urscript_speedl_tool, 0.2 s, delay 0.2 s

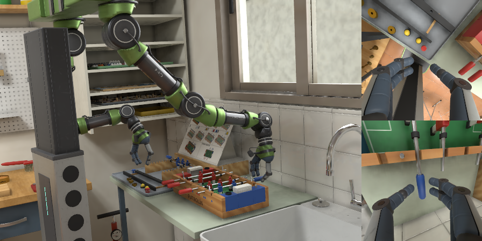R 307 494 1700, -21 94 26, -43 -32 85, 29, tips 0 -24 145, 12 23 147, -12 23 146. L -208 433 1856, 0 100 0, 85 0 -52, 33, tips 0 26 146, 12 -25 147, -12 -25 146. Base. Camera 589, -1 13 99, 100 7 0

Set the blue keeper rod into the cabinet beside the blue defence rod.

speedl(in_tool([0.040, 0.166, -0.053, -0.14, -0.20, 0.48]), a=5) # right
rq_move(188) # right
set_thumb([0.000, -0.006, 0.002]) # right
set_index([0.000, 0.012, -0.001]) # right
set_middle([0.000, 0.009, 0.000]) # right
speedl(in_tool([0.000, 0.000, 0.000, 0.00, 0.00, 0.00]), a=5) # left
rq_move(188) # left
set_thumb([0.000, 0.000, 0.000]) # left
set_index([0.000, 0.000, 0.000]) # left
set_middle([0.000, 0.000, 0.000]) # left
set_base([0.000, 0.000, 0.00])
